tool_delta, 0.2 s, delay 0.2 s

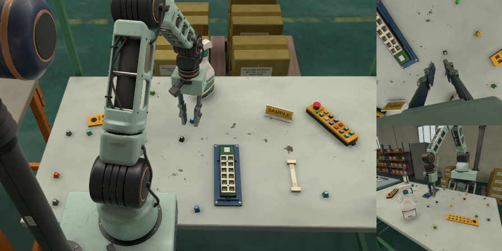R -25 997 956, 0 100 -9, -96 2 27, 29. Base. Camera 1085, -2 73 68, 100 3 0

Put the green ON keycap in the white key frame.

R436571494499496513500 B500500500
